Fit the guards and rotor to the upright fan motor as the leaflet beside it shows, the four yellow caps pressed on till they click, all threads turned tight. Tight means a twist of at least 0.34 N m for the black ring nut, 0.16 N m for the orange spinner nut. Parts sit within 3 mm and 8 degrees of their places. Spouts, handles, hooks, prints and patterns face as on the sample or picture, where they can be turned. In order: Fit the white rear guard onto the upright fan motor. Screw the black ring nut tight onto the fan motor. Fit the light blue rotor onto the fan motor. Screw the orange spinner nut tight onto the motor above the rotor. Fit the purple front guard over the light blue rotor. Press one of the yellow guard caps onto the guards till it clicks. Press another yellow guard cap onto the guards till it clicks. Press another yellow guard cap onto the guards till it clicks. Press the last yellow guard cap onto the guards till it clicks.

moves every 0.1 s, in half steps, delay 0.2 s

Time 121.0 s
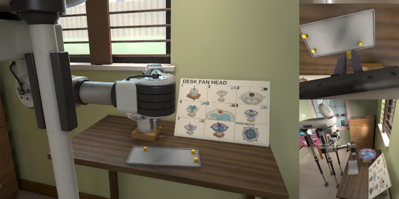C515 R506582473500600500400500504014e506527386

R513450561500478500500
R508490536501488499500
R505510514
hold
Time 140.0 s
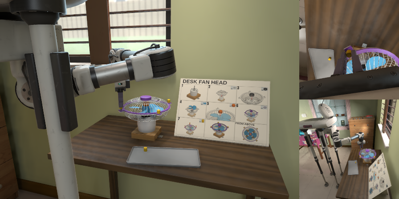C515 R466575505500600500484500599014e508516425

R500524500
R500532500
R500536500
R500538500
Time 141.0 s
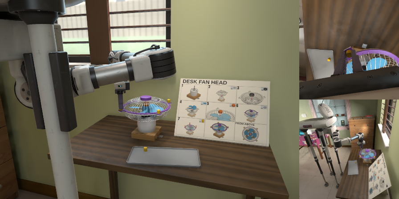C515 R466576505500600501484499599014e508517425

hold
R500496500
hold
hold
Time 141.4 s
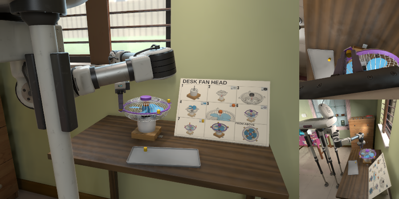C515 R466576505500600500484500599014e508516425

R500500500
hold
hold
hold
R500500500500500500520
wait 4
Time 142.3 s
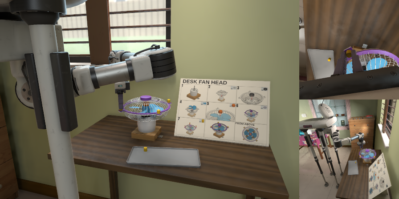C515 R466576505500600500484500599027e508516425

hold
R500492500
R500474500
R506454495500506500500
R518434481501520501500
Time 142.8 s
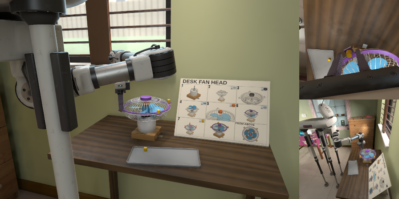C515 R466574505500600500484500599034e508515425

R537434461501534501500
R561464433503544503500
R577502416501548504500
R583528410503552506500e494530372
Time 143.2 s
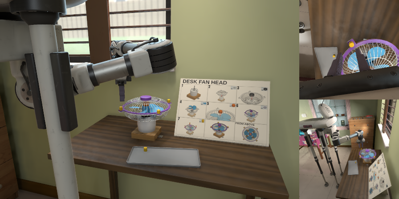C515 R471562499500600501500499600034e508510413

R579546417503552506500
R573566423501552504500
R561584433501550504500
R543602452501550504500
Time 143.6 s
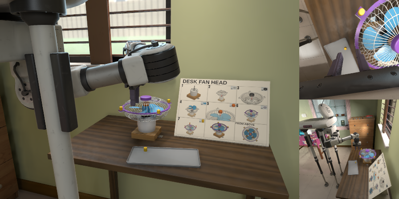C515 R487569482496600504536497593034e505516388

R525612471500550506500
R510612491500548506500e499560482
R501598501501540504500
R496572504501524501500
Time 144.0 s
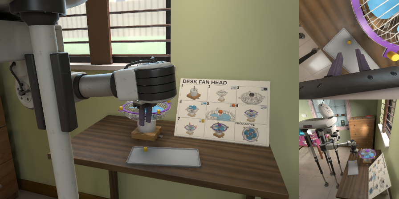C515 R495590473494600506567499575034e504527379

R497544503500510500500
R499520501
hold
hold
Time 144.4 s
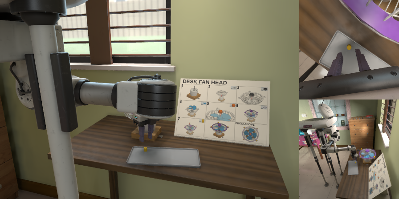C515 R495603473494600508577500563034e504533380

R499514501
R497528503
R497540503
R498538504
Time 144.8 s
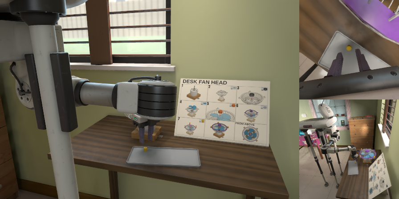C515 R495605473494600508577500563034e504535380

R500532503
R499522501
R500512500
hold
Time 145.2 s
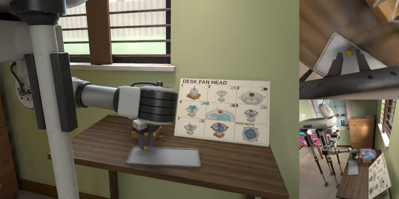C515 R494612474494600508577500564034e504538382

R500500500
hold
R500500500500500500466
hold
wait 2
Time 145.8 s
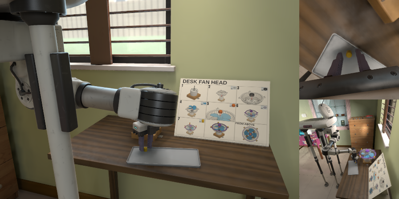C515 R494613474494600508577500564034e504538382

hold
hold
R500496500
R501482499
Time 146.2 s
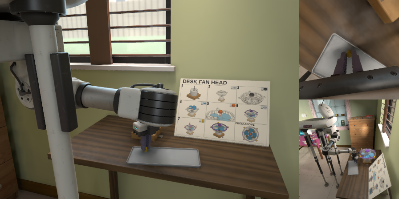C515 R494613474494600508577500564014e504538382

R503462497
R505432493
R506406492
R506382495500502500500e494446484
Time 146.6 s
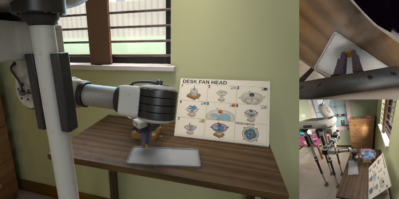C515 R495606474494600508577500563014e504534380

R506372500
R505370514499504501500
R500374533
R492386559501504501500
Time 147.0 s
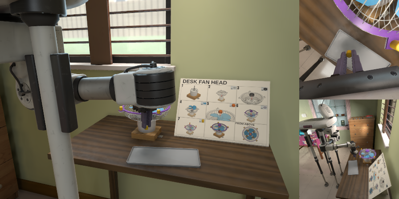C515 R496581474494600508578500562014e503522379

R486402583
R481426604500502500500
R476448619500502500500
R473472628500504500500e510478632
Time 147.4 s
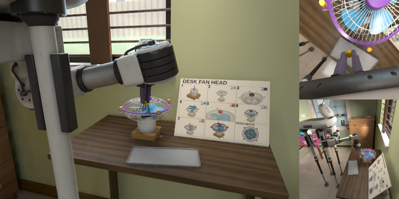C515 R494560489494599508579500561014e506510395

R473486630e503490633
R473496630501504499500e493494631
R472500632e483500629
R472506632501502499500
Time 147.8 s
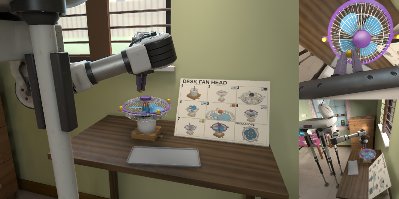C515 R488556515494600507581501559014e506506422

R472516629501502499500
R476532616501504499500
R482546595
R490552558
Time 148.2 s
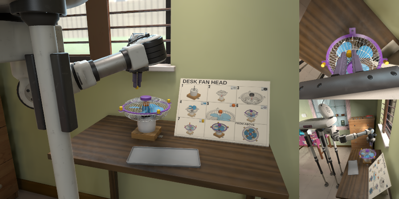C515 R482558541494600507582501558014e500508448

R496548522
R503530503
hold
R501504499
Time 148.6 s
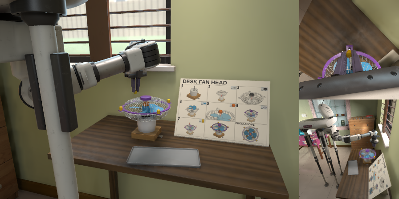C515 R481567548494600508582500557014e498512455

hold
hold
hold
R500516500
R500532500
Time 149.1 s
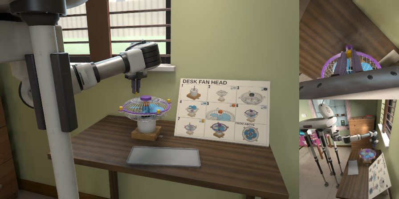C515 R481568548494600508582500557014e498513455

R500536500
R500528500
R500524500
R500524500
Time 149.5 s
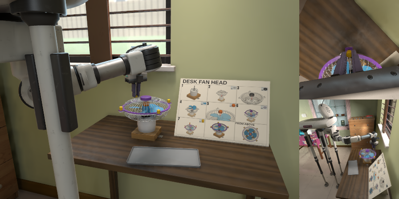C515 R481574548494600508582500557014e498515455

R500524500
R500528500
R500536500
R500544500
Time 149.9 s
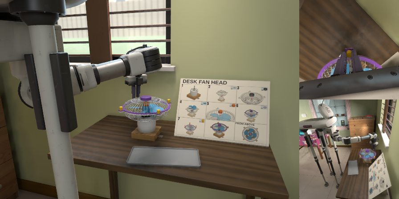C515 R481575548494599509582499557014e499517455

hold
hold
R500532500
R500520500
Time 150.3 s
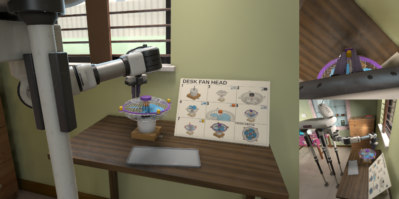C515 R481575548495599510582499557014e499517454

R500508500
R500498500
R500496500
hold
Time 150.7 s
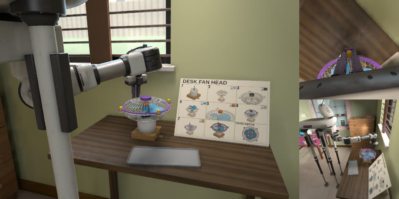C515 R481575548494599508582500557014e498516455

hold
R500496500500500500520
hold
hold
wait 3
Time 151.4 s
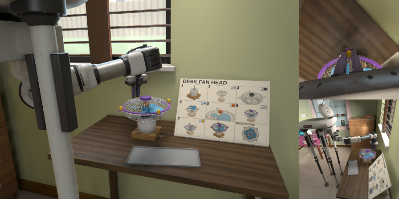C515 R481575548494599508582500557024e498516455

hold
hold
R499492499
R499474496
R494452484
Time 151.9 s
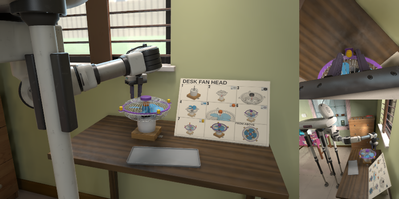C515 R481574548494600508582500557034e498516455

R485432463
R477424445e512462454
R472424436
R474438442
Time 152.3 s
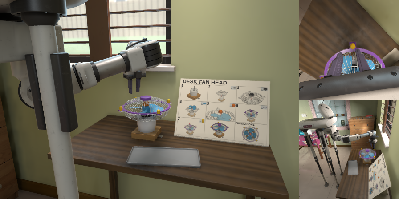C515 R478562542495599509582499557034e500509449

R481454458499498501500
R488474475499496501500
R493490490
hold
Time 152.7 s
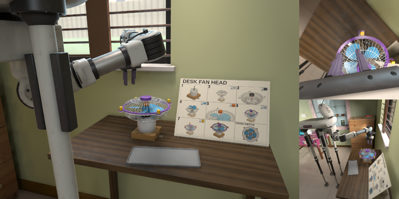C515 R474552533494599508581500558034e501503442

R500500500
hold
hold
hold
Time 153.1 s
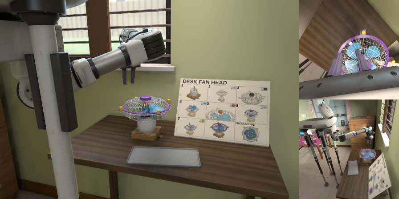C515 R473552532494599508581500559034e501503441

hold
hold
hold
hold
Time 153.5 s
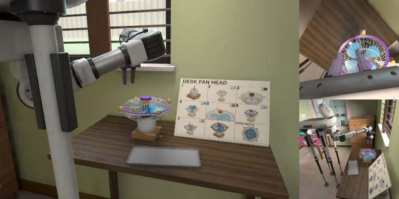C515 R473552532494600508581500559034e501503441

done
